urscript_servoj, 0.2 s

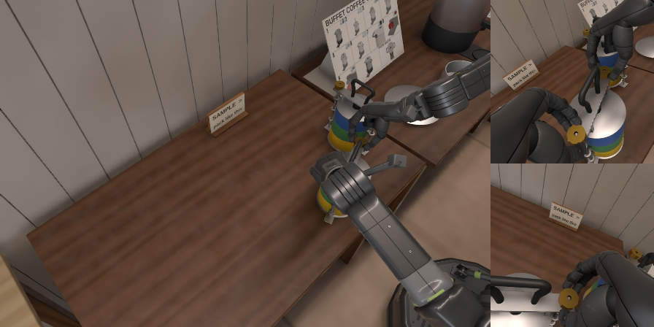R joints 105 4 -97 73 64 -68 97, 613 94 185, 8 29 -95, 97 -25 1, 25, tips 13 25 124, 24 64 126, 7 66 125, -10 43 56, -22 42 51. L joints 91 47 -75 69 111 -69 -12, 593 237 189, -20 -28 -94, -80 60 -1, 21, tips 15 -28 124, 24 -64 126, 6 -64 125, -10 -43 56, -22 -42 50. Torso joints 247. Base. Camera 506 728 883, 35 -47 -81, -81 -58 -1
servoj([1.8346, 0.0683, -1.7004, 1.2690, 1.1195, -1.1938, 1.6844]) # right
rq_move(188) # right
set_thumb([0.013, 0.025, 0.124]) # right
set_index([0.024, 0.064, 0.126]) # right
set_middle([0.007, 0.066, 0.125]) # right
set_ring([-0.010, 0.043, 0.056]) # right
set_little([-0.022, 0.042, 0.051]) # right
servoj([1.5908, 0.8275, -1.3094, 1.2058, 1.9401, -1.2016, -0.2113]) # left
rq_move(200) # left
set_thumb([0.015, -0.028, 0.124]) # left
set_index([0.024, -0.064, 0.126]) # left
set_middle([0.006, -0.064, 0.125]) # left
set_ring([-0.010, -0.043, 0.056]) # left
set_little([-0.022, -0.042, 0.050]) # left
set_torso([0.247])
set_base([0.000, 0.000, 0.0000])

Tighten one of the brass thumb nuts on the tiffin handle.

servoj([1.8335, 0.0672, -1.6999, 1.2681, 1.1212, -1.1939, 1.6833]) # right
rq_move(171) # right
set_thumb([0.013, 0.021, 0.123]) # right
set_index([0.024, 0.070, 0.125]) # right
set_middle([0.007, 0.071, 0.125]) # right
set_ring([-0.010, 0.042, 0.057]) # right
set_little([-0.022, 0.042, 0.052]) # right
servoj([1.5900, 0.8299, -1.3087, 1.2073, 1.9413, -1.2021, -0.2115]) # left
rq_move(240) # left
set_thumb([0.018, -0.041, 0.120]) # left
set_index([0.021, -0.052, 0.122]) # left
set_middle([0.006, -0.059, 0.124]) # left
set_ring([-0.010, -0.043, 0.055]) # left
set_little([-0.021, -0.042, 0.050]) # left
set_base([0.000, 0.000, 0.0002])
